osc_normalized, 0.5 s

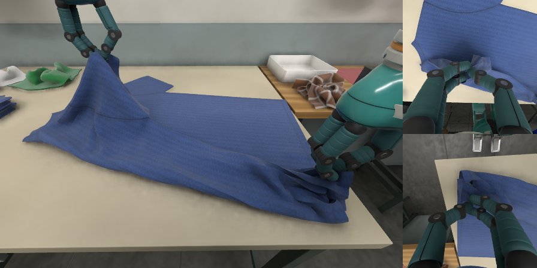R 344 -198 851, 0 1 -100, -1 100 1, 0, tips 0 -3 142, 12 7 145, -12 1 143. L 572 213 945, 0 -1 -100, 1 -100 1, 0, tips 0 4 141, 12 -6 144, -12 -7 144. Base. Head 0 41. Camera 193 0 1050, 75 0 -66, 0 -100 0

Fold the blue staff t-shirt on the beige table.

[0.156, -0.004, 0.001, 0.000, 0.000, 0.000, 1.00, 0.000, 0.000, 0.000, 0.000, 0.000, 0.000, 0.000, 0.000, 0.000, 0.000, 0.000, 0.000, 0.000, 0.000, 0.000, 1.00, 0.000, 0.000, 0.000, 0.000, 0.000, 0.000, 0.000, 0.000, 0.000, -0.151, 0.005, 0.000, 0.000, 0.000]
